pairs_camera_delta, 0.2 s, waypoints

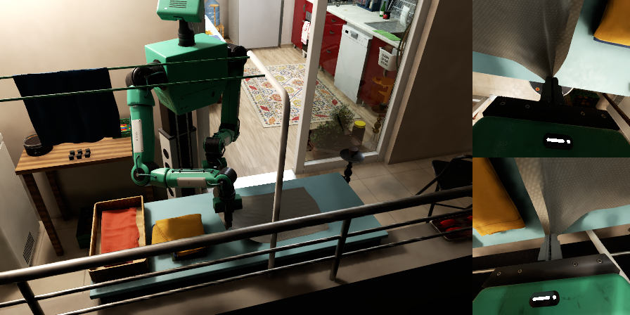R -31 272 1467, 4 91 40, 97 -13 21, 2. L -101 115 1693, 0 81 59, -97 14 -20, 2. Base. Camera 2013, 1 -82 -58

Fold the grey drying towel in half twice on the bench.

R: position x=+1 y=+0 z=+0 rotation rx=+0.0 ry=+0.0 rz=+0.0 grip=-1 | L: position x=+0 y=+0 z=+0 rotation rx=+0.0 ry=+0.1 rz=+0.6 grip=-1
